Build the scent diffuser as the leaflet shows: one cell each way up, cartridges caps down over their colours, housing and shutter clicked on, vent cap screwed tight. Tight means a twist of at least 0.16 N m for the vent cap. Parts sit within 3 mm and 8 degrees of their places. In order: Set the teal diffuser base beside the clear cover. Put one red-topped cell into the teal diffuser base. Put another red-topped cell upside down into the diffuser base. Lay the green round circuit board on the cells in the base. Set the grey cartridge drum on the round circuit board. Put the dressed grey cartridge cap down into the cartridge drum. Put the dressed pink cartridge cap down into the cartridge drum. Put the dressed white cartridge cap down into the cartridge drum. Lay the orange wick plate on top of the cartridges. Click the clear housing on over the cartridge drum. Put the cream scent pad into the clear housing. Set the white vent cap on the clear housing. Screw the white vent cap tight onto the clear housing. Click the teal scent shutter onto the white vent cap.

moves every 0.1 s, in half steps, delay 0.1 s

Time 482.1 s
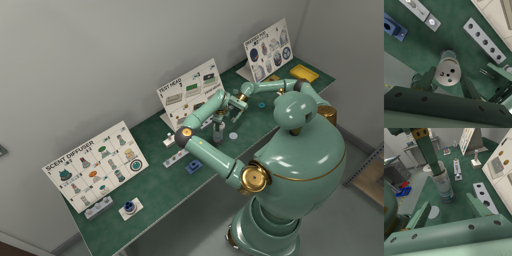C552 R529785481442540429423503564085e631756510 L519774462500600500541500591059e477713403

R471512474487468511500
R471512474487468511500
R474518473488472509500
R478522473490480508500
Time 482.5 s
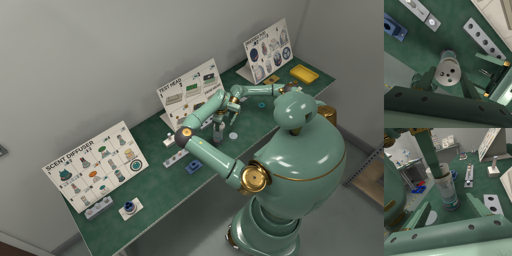C552 R523788476458528414410501544085e614760505 L519774462500600500541500591059e477713403

R487520479495488504500
R494514487
R497508494
hold
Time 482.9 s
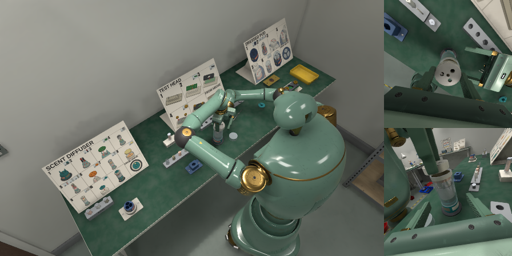C552 R520792472464524410407500537085e609762503 L519774462500600500541500591059e477713403

hold
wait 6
L503500499
hold
hold
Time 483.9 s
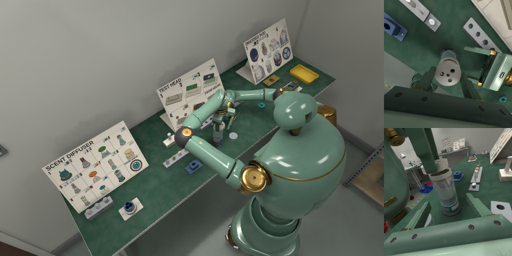C552 R520792472464524410407500537085e609762503 L519774462500600500541500591059e478714403

hold
R499502486
R496504472
R492506465
R491506464
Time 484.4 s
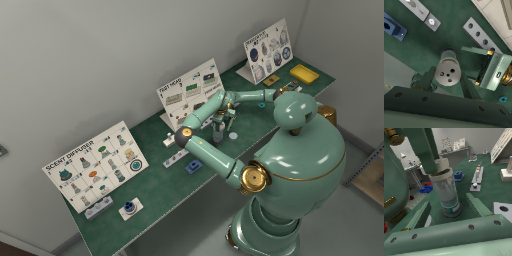C552 R520793468464524410407500537085e609764502 L519774462500600500541500591059e478714403

R488508465
R488508465
R490506473
R494504483
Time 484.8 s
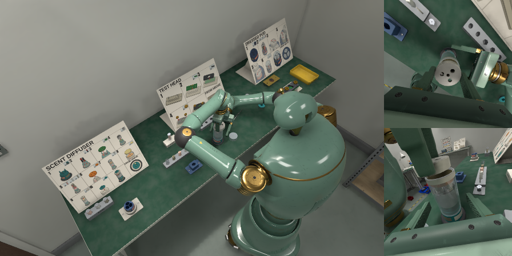C552 R517794461464524410407500537085e607766500 L519774462500600500541500591059e478714403

hold
hold
hold
R500498500499500502460
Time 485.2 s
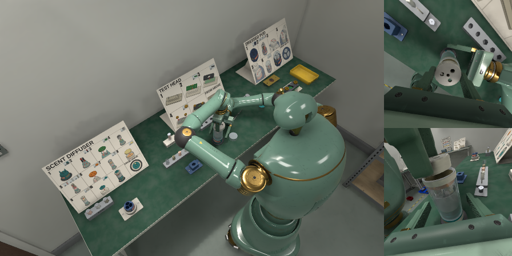C552 R516795460464524410407500537085e607766500 L519774462500600500541500591059e478714403

R500498500499500502460
R501498498500500500465
hold
L501498498
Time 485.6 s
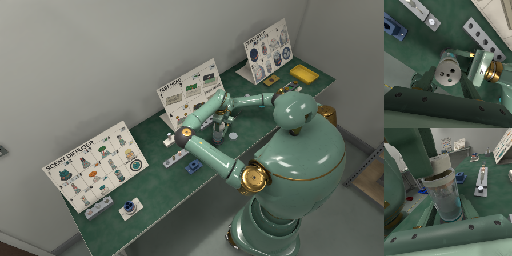C552 R516795460464524410407500537053e607766500 L519774462500600500541500591059e478714403

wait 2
L495502501502498501500
L491506504
L494508503499498502500
L497508501
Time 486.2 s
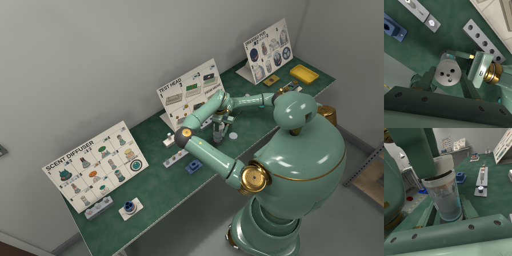C552 R516795460464524410407500537053e607766500 L518775463500600501540499592059e477714403

L501508498
L501508498
L501506498
hold
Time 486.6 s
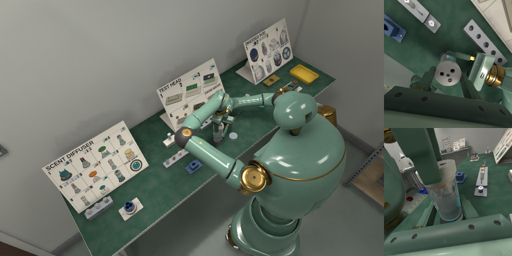C552 R516795460464524410407500537053e607766500 L518777463499600500540500592059e477715404

hold
L501502498500542500500
L501502498500584500500
L501502498499602502500
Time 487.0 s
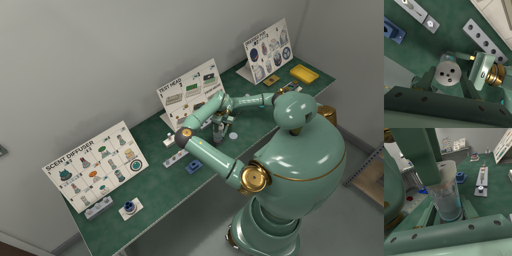C552 R516795460464524410407500537053e607766500 L518777463499600500557500582059e477714403

L500502500499604502500
L501502498499604502500
L501500498501604503500
L501500498501606503500
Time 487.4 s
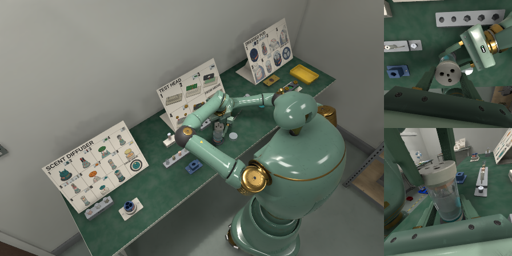C552 R516795460464524410407500537053e607766500 L518777463500600501598500521059e478711403

L501500498498606503500
L501500498500604504500
L501500498500602504500
L500500500501602503500
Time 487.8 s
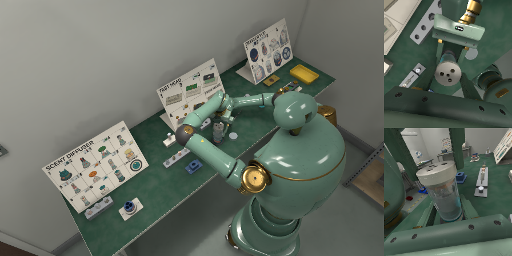C552 R517795460464524410407499537053e607766500 L518777463500600500585500447059e479709403

R500500500 L500500500501602503500
L500500500501604503500
L501500498501604503500
L501500498501604503500
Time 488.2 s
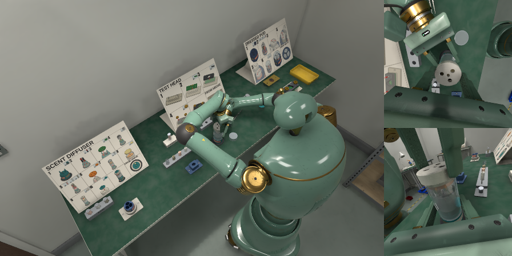C552 R516795460464524410407499537053e607766500 L518777463500600500526500403059e480707403

L501500498502604501500
L501500498502604501500
L501500498502602501500
L501500498500602500500
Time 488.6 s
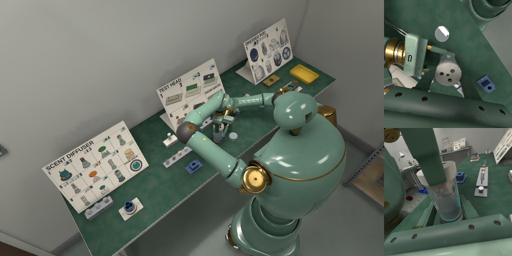C552 R516795460464524410407499537053e607766500 L518777463499600500452500412059e480705403

L501500498499602502500
L501500498499604502500
L501500498499596502500
L501500498499560502500
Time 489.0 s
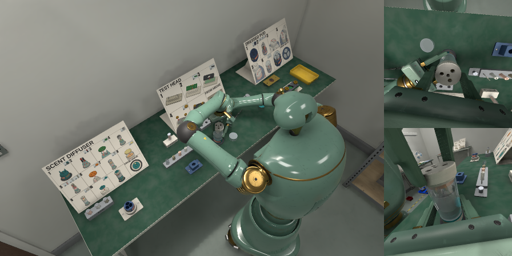C552 R516795460464524410407500537053e607766500 L518777463499600501405499469059e481704403

L501498498500524500500
hold
hold
L501500498499498502513
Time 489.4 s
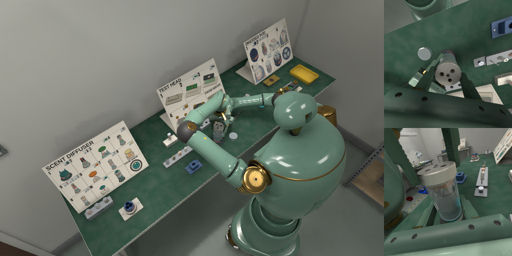C552 R516795460464524410407500537053e607766500 L518777463500600501401500487059e481704403

L501502498500492500500
L501502498500454500500
L501500498501414498500
L501498498501394498500
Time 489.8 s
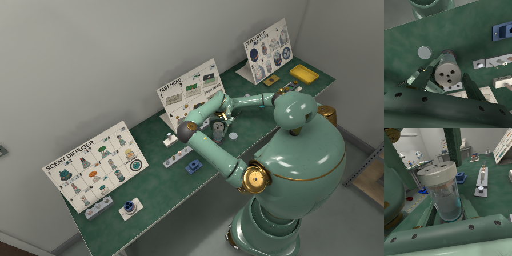C552 R516795460464524410407500537053e607767500 L518778463499600501406499465072e481705403

L501498498501390498500
L500500500501390498500
L500500500501390498500
L500498500501392498500
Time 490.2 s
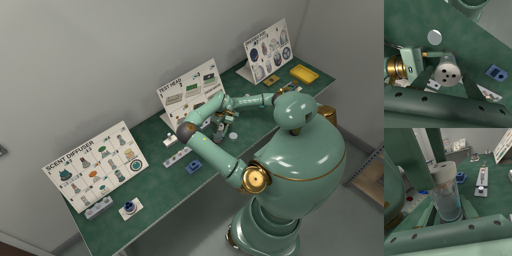C552 R516795460464524410407500537053e607767500 L518778463499600501460500408072e480707403

L501498498501392498500
L501500498501390498500
L502500501500390500500
L502498501500390500500
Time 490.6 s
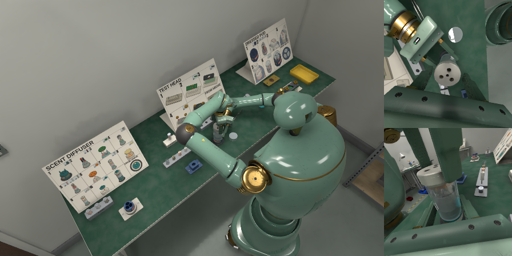C552 R516795460464524410407500537053e607767500 L518778463500600500538501408072e479709403

L500500500501390498500
L501500498501390498500
L501500498503392499500
L500498500502392501500e497506498
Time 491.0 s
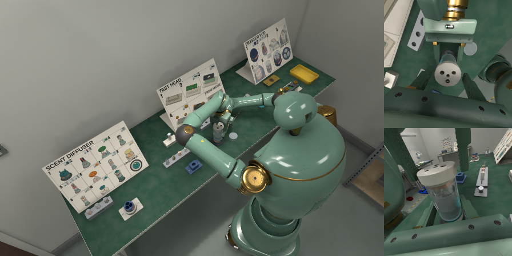C552 R516795460464524410407500537053e607767500 L518778463500600500593501463072e478711403

L500498500501390498500
L500498500501390498500
L501500498501390498500
L501500498500390500500
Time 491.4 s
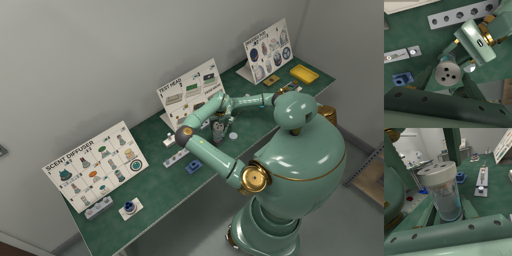C552 R516795460464524410407500537053e607766500 L518777463499600501591500542072e478713403

L501500498501390498500
L500500500501392498500
L500500500501392498500
L500500500500390500500
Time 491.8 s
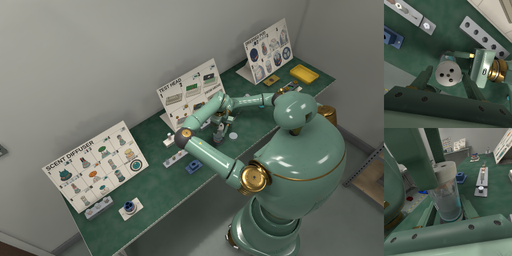C552 R516795460464524410407500537053e607766500 L518778463500600501533500594072e477717403

L501498498500390500500e499508502
L501498498501390498500
L501498498501392498500
L501500498501392498500
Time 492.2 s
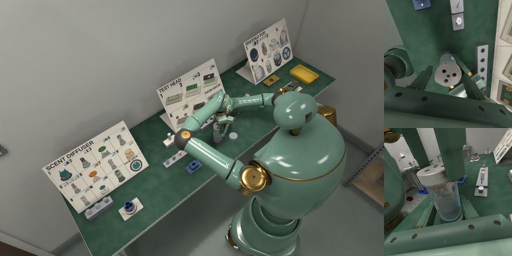C552 R516795460464524410407500537053e607767500 L518777463499600501455499589072e476720404

L501500498501398498500
L501500498500434500500
L500500500500476500500
hold
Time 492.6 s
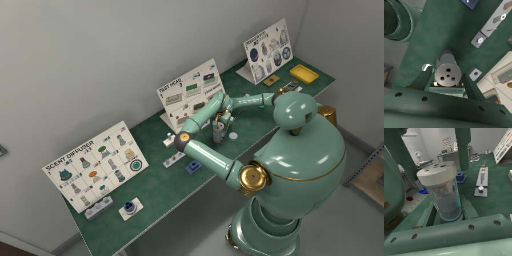C552 R516795460464524410407500537053e607767500 L518778463499600500413499549072e476722404

hold
L501498498500500500474
hold
hold
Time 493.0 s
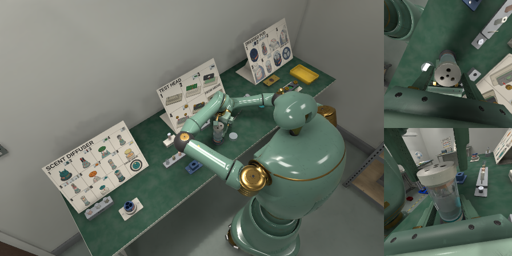C552 R516795460464524410407500537053e607767500 L518778463499600501413499549059e476723404

hold
L501498498500508500500
L501498498500544500500
L501498498499584502500
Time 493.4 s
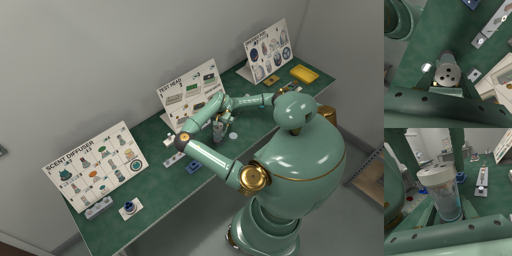C552 R516795460464524410407500537053e607767500 L518778463500600501420499560059e476722404

L501498498499606502500
L501498498499610502500
L501498498499608502500
L503498499498608503500
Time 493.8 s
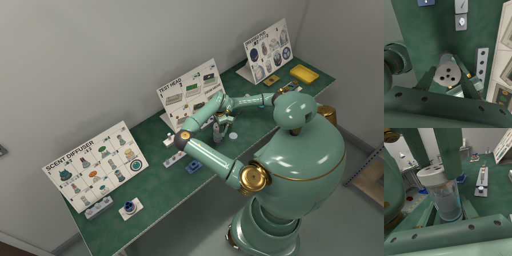C552 R516795460464524410407499537053e607767500 L518778463500600501485499599059e476718403

L503498499500608504500
L501498498499610502500
L501498498499610502500
L501498498499608502500
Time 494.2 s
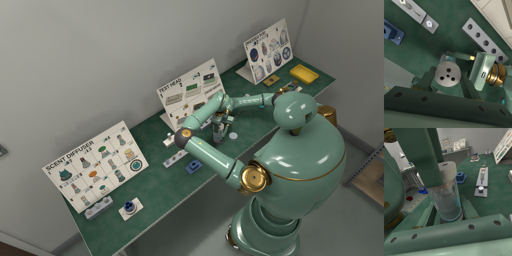C552 R516795460464524410407500537053e607767500 L518778463500600501561499579059e477715403

L501498498500608504500
L501498498500608504500
L501498498500610504500
L501498498498610503500
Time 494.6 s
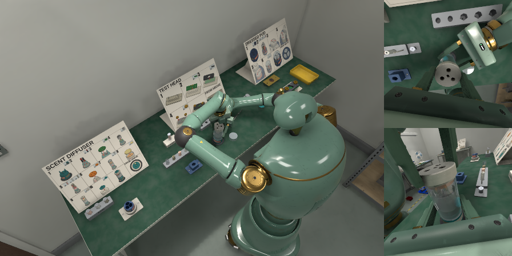C552 R516795460464524410407499537053e607767500 L518778463500600501599500512059e478712403

L501498498500608504500
L499498497500608504500
L499498497500610504500
L499498497500608504500
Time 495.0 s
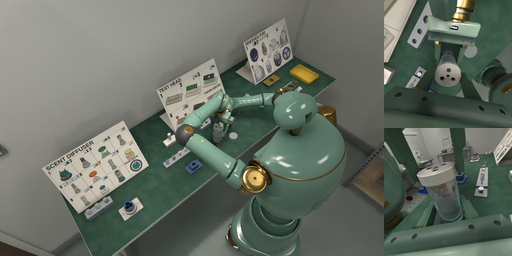C552 R516795460464524410407499537053e607766500 L518778463501600500578499437059e479710403

L501498498501608505500
L500496500502610504500
L498496499502610504500
L498496499501608503500
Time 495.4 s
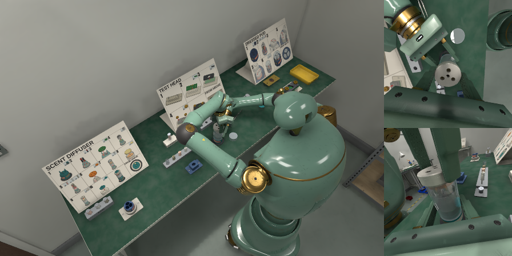C552 R516795460464524410407499537053e607766500 L518778462500600500509500400059e480707403

L500496500501608503500
L500496500501608503500
L500496500502610501500
L500496500502610501500
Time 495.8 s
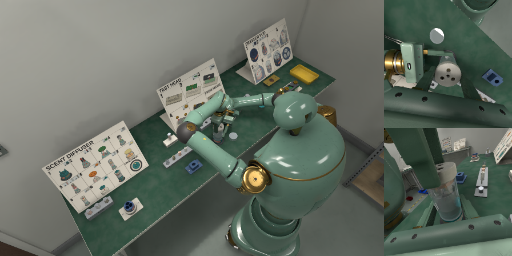C552 R516795460464524410407500537053e607766500 L518778462500600500435500424059e480706403

L500496500502608501500
L500496500501600503500
L500496500499564502500
L501496498500524500500
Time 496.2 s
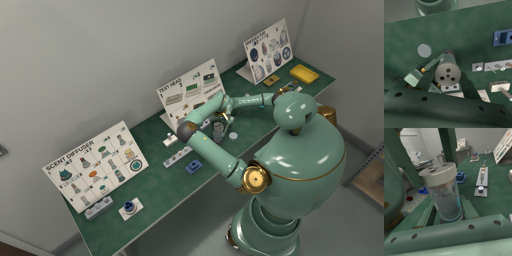C552 R516795460464524410407500537053e607767500 L518778463499600500402499480059e481705403

hold
hold
L503498499500500500513
L503498499500494500500
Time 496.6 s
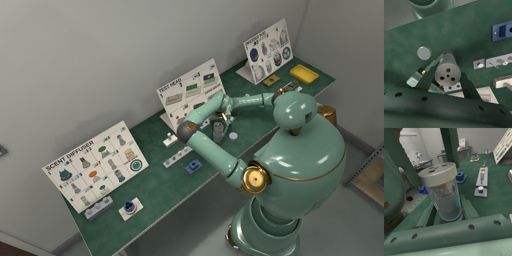C552 R516795460464524410407500537053e607767500 L518778463500600500402500482063e481705403

L501500498500456500500
L500500500500416500500
L500500500501396498500
L501500498501392498500
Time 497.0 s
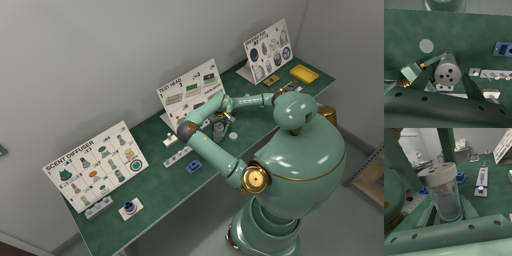C552 R516795460464524410407500537053e607767500 L518778463499600500423500437072e481705403

L501500498501392498500
L501500498501392498500
L501498498501390498500
L501498498500392500500
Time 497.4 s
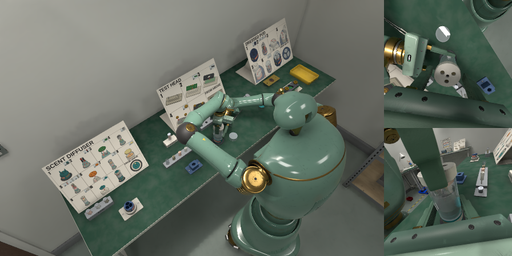C552 R516795460464524410407500537053e607767500 L518778463500600500492500400072e480707403

L500500500500392500500
L502500501503392499500
L500498500503392499500
L501498498501392498500
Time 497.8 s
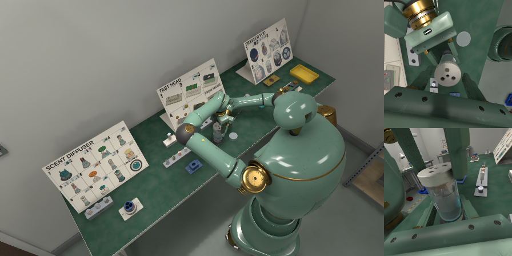C552 R516795460464524410407500537053e607767500 L518778463499600501565501424072e479709403

L501500498501390498500e499506502
L501500498501392498500
L500498500500392500500
L500498500500392500500
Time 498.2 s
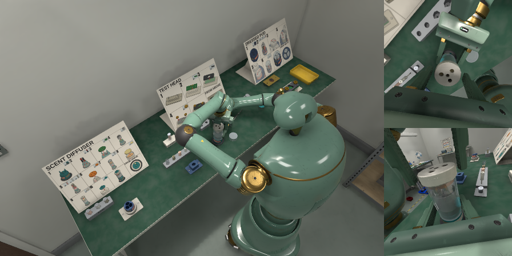C552 R516795460464524410407500537053e607767500 L518778463499600500600501494072e478711403

L501500498501392498500
L501500498501392498500
L500500500501392498500
L500498500500392500500
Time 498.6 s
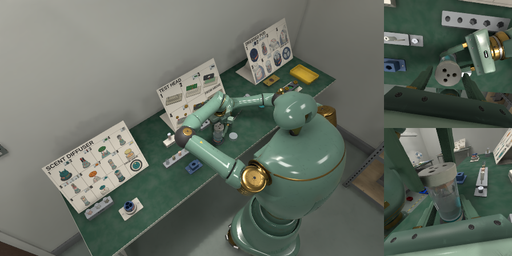C552 R516795460464524410407500537053e607767500 L518778463500600500574500567072e477714404

L501498498500392500500
L501498498502392501500
L501500498501392498500
L499500497501392498500
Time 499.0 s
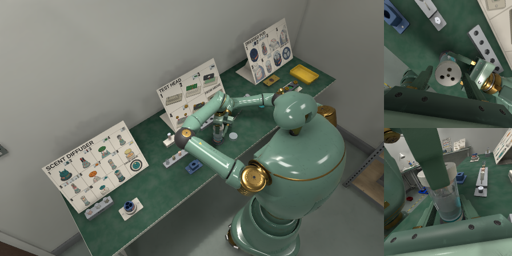C552 R516795460464524410407500537053e607767500 L518778463499600500504500600072e477717404

L498500499501392498500
L501500498501392498500
L501498498501390498500
L503498499500398500500
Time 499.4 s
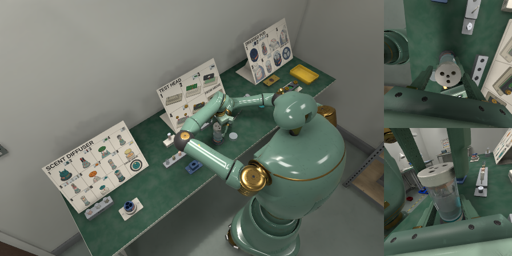C552 R516795460464524410407500537053e607767500 L518778463500600501431499572072e476721404

L501500498500436500500
L501500498500476500500
hold
hold
